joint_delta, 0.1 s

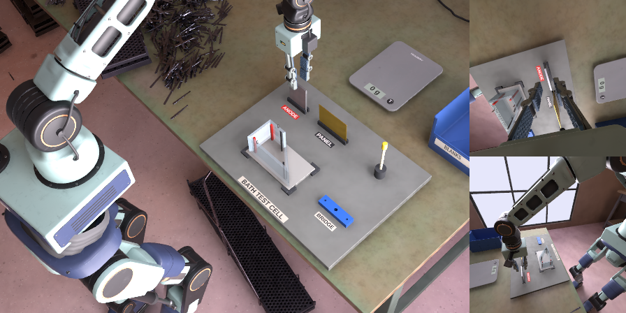R joints 8 55 -12 78 12 49 -104, 603 -163 143, -1 -1 -100, 99 -16 0, 30. Torso joints 376. Camera -216 -786 1290, 38 43 -82, 64 -76 -9

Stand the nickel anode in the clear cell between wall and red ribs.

R504524509491504483500500
